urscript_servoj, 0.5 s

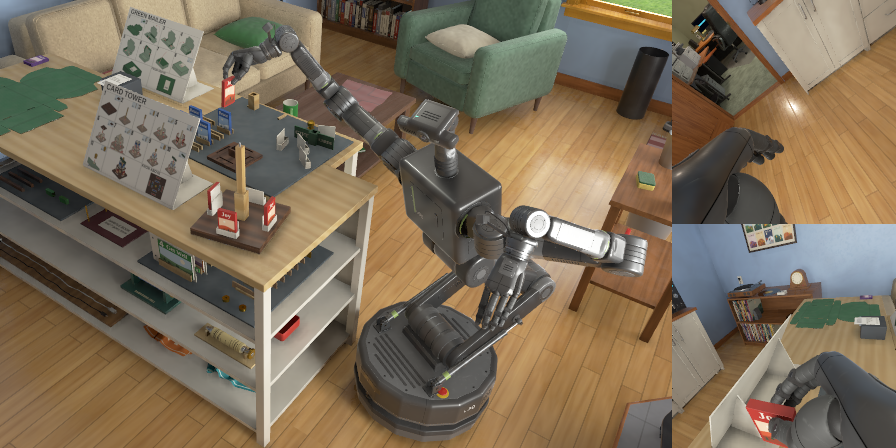R joints 155 83 -87 74 79 -81 60, 503 -619 339, 64 37 -67, 54 -84 5, 7, tips 15 36 124, 24 58 125, 6 58 125, -10 42 56, -22 42 51. L joints 87 127 -29 137 104 -87 50, 277 428 173, 0 0 -100, -86 -50 0, 96, tips 15 12 123, 21 -106 124, 4 -106 125, -13 -107 122, -28 -104 102. Torso joints 113. Base. Camera 1164 1124 1183, -43 -67 -60, -87 49 7
servoj([2.7109, 1.4432, -1.5270, 1.2998, 1.3703, -1.4144, 1.0438]) # right
rq_move(235) # right
set_thumb([0.015, 0.036, 0.124]) # right
set_index([0.024, 0.058, 0.125]) # right
set_middle([0.006, 0.058, 0.125]) # right
set_ring([-0.010, 0.042, 0.056]) # right
set_little([-0.022, 0.042, 0.051]) # right
servoj([1.5208, 2.2105, -0.5013, 2.3878, 1.8150, -1.5116, 0.8793]) # left
rq_move(0) # left
set_thumb([0.015, 0.012, 0.123]) # left
set_index([0.021, -0.106, 0.124]) # left
set_middle([0.004, -0.106, 0.125]) # left
set_ring([-0.013, -0.107, 0.122]) # left
set_little([-0.028, -0.104, 0.102]) # left
set_torso([0.113])
set_base([0.000, 0.000, 0.0000])

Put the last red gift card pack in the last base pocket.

servoj([2.6111, 1.4511, -1.4985, 1.2275, 1.7378, -1.3762, 0.7030]) # right
rq_move(255) # right
set_thumb([0.016, 0.047, 0.121]) # right
set_index([0.023, 0.053, 0.124]) # right
set_middle([0.006, 0.052, 0.123]) # right
set_ring([-0.011, 0.043, 0.056]) # right
set_little([-0.021, 0.041, 0.051]) # right
